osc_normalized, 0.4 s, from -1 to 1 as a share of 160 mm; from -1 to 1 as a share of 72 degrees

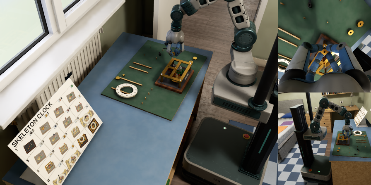R 489 -54 132, -1 0 -100, -98 19 1, 19, tips 0 -19 157, 19 0 157, 0 19 157, -19 0 157. Base. Camera -13 1253 1139, 35 -62 -70, -87 -49 0

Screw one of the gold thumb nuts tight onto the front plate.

[0.002, -0.004, -0.085, 0.002, -0.001, 0.137, 0.94, 0.000, 0.000, 0.000, 0.000, 0.000, 0.000, 0.000, 0.000, 0.000, 0.000, 0.000, 0.000, 0.000, 0.000, 0.000]
